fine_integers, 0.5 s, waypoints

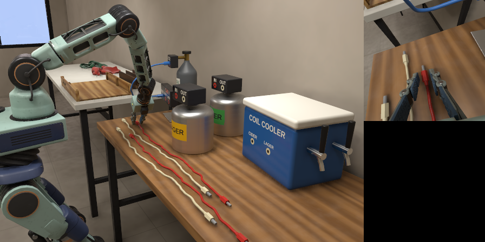R 563 248 27, 15 63 -76, 97 -23 0, 30. Base. Camera -205 -1123 542, 58 75 -32, 79 -61 -1
56280,24818,2684,-20460,-16123,-7511,2977,0,0,0

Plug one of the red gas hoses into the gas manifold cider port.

56299,24906,2019,-20477,-16181,-7531,1886,10,3,-1
